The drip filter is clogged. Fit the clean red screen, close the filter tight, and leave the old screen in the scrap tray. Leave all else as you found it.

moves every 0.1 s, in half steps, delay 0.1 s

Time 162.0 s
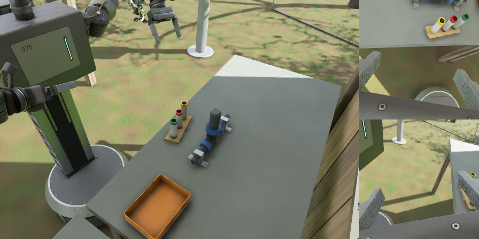C543 R410615411542532585588461471110e342638331 L494619507533577445423488437110e444571601

hold
B505500506
B517500520
B531501539
L508504497 B541502553
R512504497 Le491492501 B545502556
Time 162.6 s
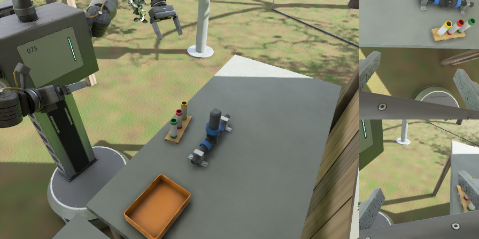C543 R426615410533532589590461480110e367638324 L499618514539577449430488429110e440571603

L504502503 B541502549
B531501538
B515500519
R490496502 L492496501
L493496499e509508501
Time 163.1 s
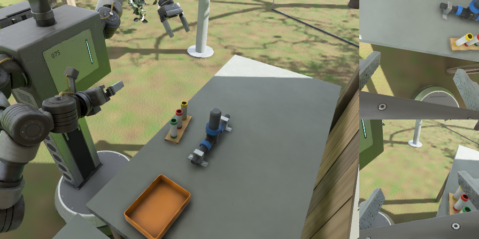C543 R445616410523532592592462491110e395638318 L506619521544577454439488422110e436570603

hold
hold
hold
hold
hold
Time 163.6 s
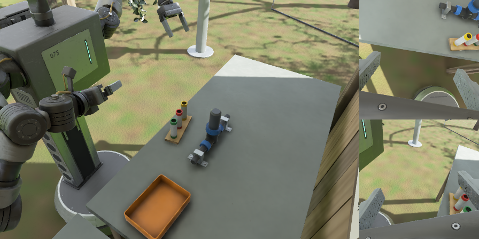C543 R444615410523532592592461490110e394638318 L506619521544577454438488422110e437571603

hold
hold
hold
L521516487499502498500
L543534473498502496500
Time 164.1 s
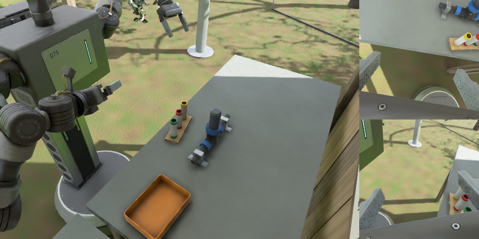C543 R444615410523532592592461490110e394638318 L507620520544576453438488422110e439572603

L565552462496502495500
L577562455495504493500
L580564452494504492500
L576562449494504492500
L562548452
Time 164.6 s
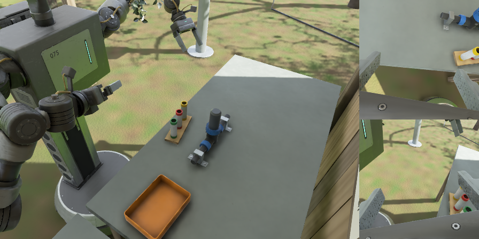C543 R444615410523532592592461490110e394638318 L525635509547572449435489425110e465589599

L547534457e614676442
L540528460e593640433
L536522450502498499500e579582430
L532520437503496503500e580540421
L529514425504496505500e577504420
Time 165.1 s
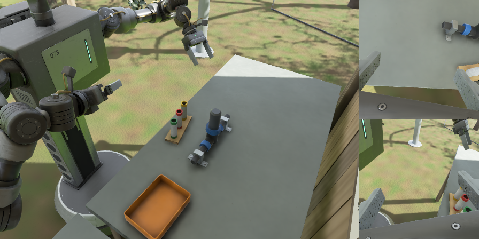C543 R444615411523532592592461490110e394638318 L536643496547572449435488425110e489618583

L525510420508496508500e574470422
L518504419508494510500e568446420
L512498419507494512500e562436416
Re500500500 L505492409508492514500e561422403
L502486400511490517500e557408383
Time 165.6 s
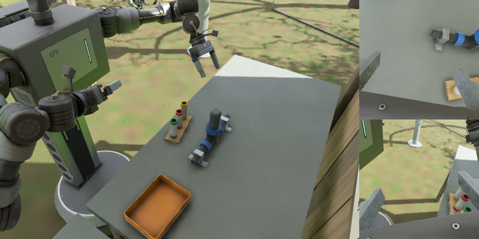C543 R444615411523532592592461490110e394638318 L540643474541580456440487421110e507606561

L497480395514488518500e548402372
L493476395515488520500e533400365
L487474395515490520500e519406362
L485472396515490520500e503406360
L484472394513488521500e487406360
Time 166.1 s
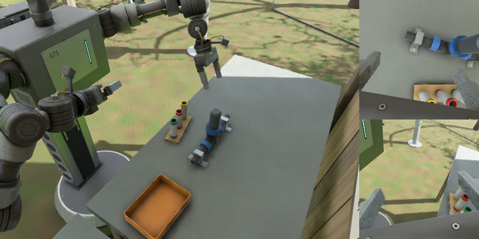C543 R444615410523532592592461490110e394638318 L539638447530591471451488414110e514580526

L487472395513488521500e471410358
L487472397513490521500e459422359
L488472403512490519500e448434359
L491478421510492513500e448452385
L494484448506494508500e461472421
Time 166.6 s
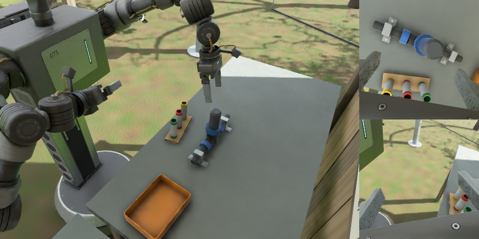C543 R444615410523532592592461490110e394638318 L536631421516597484462491408110e504561490

L496492476e479488461
hold
hold
hold
L500500500
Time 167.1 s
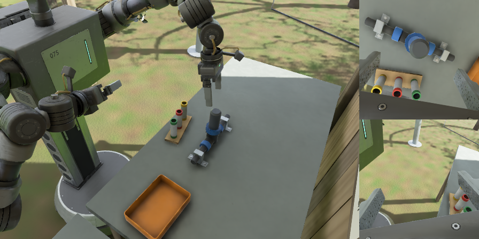C543 R444615410523532592592461490110e394638318 L535630418514598485463491408110e501560485

L503512497503506501491
L510534494507518501500e494508474
L515552489510528502481e493514462
L516558487512534502500
L512562488510536504491
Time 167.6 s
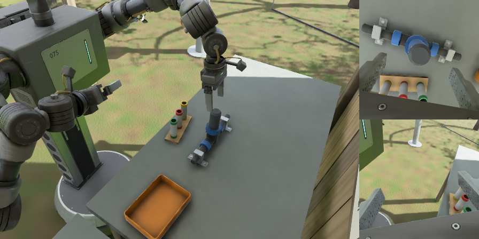C543 R444615410523532592592461490110e394638318 L537637417511599488450495413091e500562481

L508562492510536504500
L505558496510536504495
L500558500508536503500
L499558503508536503494
L499556503509536505500e502542478
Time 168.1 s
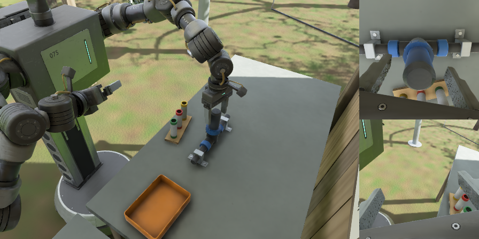C543 R444615410523532592592461490110e394638318 L539653415504600495425500434074e500571471

L499552503507534506497e502546473
L498546501506530504500e501544476
L498532501505544502500e498528484
L498514501503574501500e496508491
L498502501500596500500e499500498
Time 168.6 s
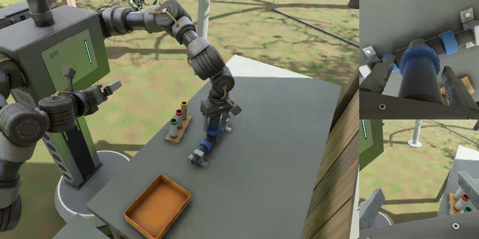C543 R444615410523532592592461490110e395638318 L539665416500600500403500475071e499581465

L500498500500606500500e501502502
L501500502500608500500e501500502
L500500500500608500500e500500500
L500500500500608500500
L500500500500608500500e496488502
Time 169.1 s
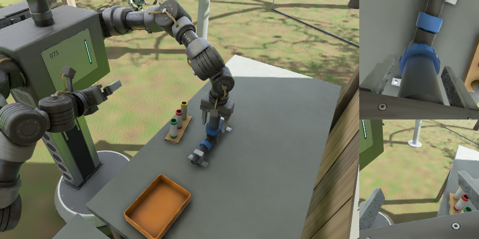C543 R444615410523532592592461490110e394638318 L539665415500600500424500565071e499580465

L501498502500584500500
L501498502500544500500
hold
hold
L500502500
L500502500500500500478
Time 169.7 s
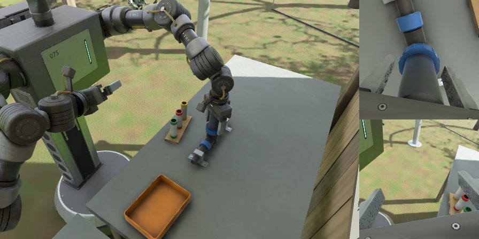C543 R444615410523532592592461490110e394638318 L539665416500600500454500589071e499579465

hold
hold
hold
L500500500500492500500
L500500500500454500500
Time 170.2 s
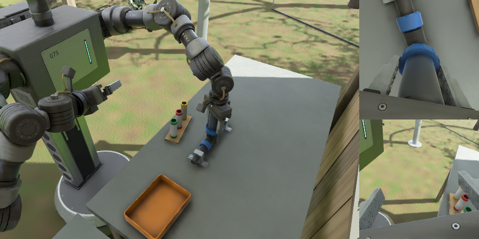C543 R444615410523532592592461490110e394638318 L539665416500600500454500589057e499579465

L500500500500414500500
L500500500500392500500
L500500500500386500500
L500500500500386500500
L500500500499388498500e505514502
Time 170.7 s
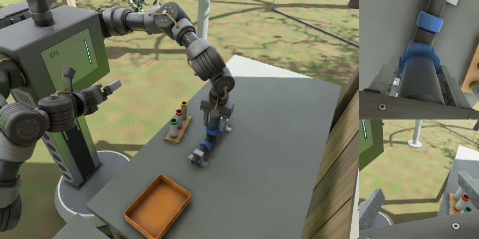C543 R444615410523532592592461490110e394638318 L538665416500600501404499527057e500584464

L502500499499388498500e503504503
L502500499499388498500e502496504
L502500499499386498500
L502500499500386500500e500500500
L502500499500388500500e499498498
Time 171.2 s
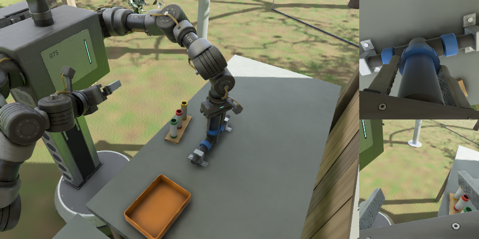C543 R444615410523532592592461490110e394638318 L538665416500600500426500433057e500585464

L504500498500388500500e498494501
L504500498501386497500
L504500500501386497490e500500500
L504500500502386499500e498494501
L503500501500388500500
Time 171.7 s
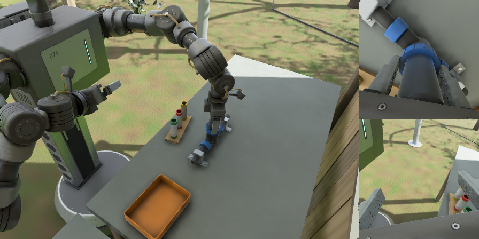C543 R444615410523532592592461490110e394638318 L538664415500600500517500402056e500585464

L503500501500388500500e499500498
L503500503500388500500e500496500
L503500503502388499500e497496499
L503500503502386499500e499500498
L502500504502386499500e499500498
